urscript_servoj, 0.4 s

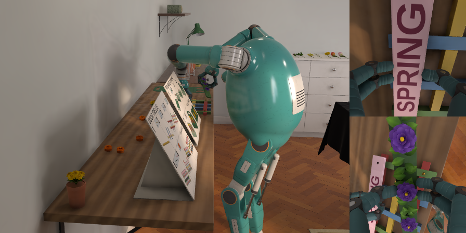R joints 105 77 -101 133 -117 61 45, 442 -209 113, 42 3 -91, -66 -68 -33, 27, tips 0 -24 129, 12 20 131, -12 21 130. L joints 102 22 -95 70 -82 70 -83, 504 -35 30, 1 0 -100, -87 -50 -1, 43, tips 0 30 130, 12 -29 131, -12 -29 131. Torso joints 468. Base. Camera -796 1867 582, 56 -79 -27, -82 -58 1
servoj([1.8411, 1.3396, -1.7682, 2.3187, -2.0443, 1.0648, 0.7829]) # right
rq_move(201) # right
set_thumb([0.000, -0.024, 0.129]) # right
set_index([0.012, 0.020, 0.131]) # right
set_middle([-0.012, 0.021, 0.130]) # right
servoj([1.7889, 0.3875, -1.6536, 1.2269, -1.4231, 1.2197, -1.4422]) # left
rq_move(169) # left
set_thumb([0.000, 0.030, 0.130]) # left
set_index([0.012, -0.029, 0.131]) # left
set_middle([-0.012, -0.029, 0.131]) # left
set_torso([0.468])
set_base([0.000, 0.000, 0.0000])

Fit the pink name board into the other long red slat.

rq_move(230) # right
set_thumb([0.000, -0.018, 0.126]) # right
set_index([0.012, 0.016, 0.129]) # right
set_middle([-0.012, 0.016, 0.128]) # right
servoj([1.7736, 0.3783, -1.6604, 1.2167, -1.4340, 1.2070, -1.4438]) # left
rq_move(199) # left
set_thumb([0.000, 0.022, 0.127]) # left
set_index([0.012, -0.022, 0.129]) # left
set_middle([-0.012, -0.022, 0.129]) # left
